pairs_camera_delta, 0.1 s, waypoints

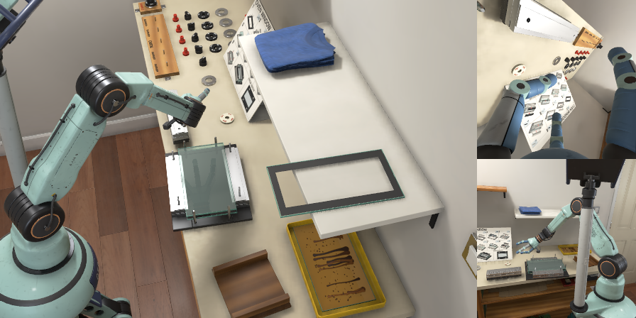R -171 -178 1951, -11 -16 98, -13 -98 -17, 99, tips 0 -8 147, 71 41 146, -71 41 147. Base. Camera 1491, -3 -68 -73

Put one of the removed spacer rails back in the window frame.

position x=+0 y=+1 z=-1 rotation rx=-0.3 ry=+0.0 rz=+0.0 grip=-1 thumb thumb_x=+0 thumb_y=+0 thumb_z=+1 index index_x=-1 index_y=+0 index_z=+0 middle middle_x=+0 middle_y=+0 middle_z=+0 | base forward=-1 left=+54 turn_left=+0.0
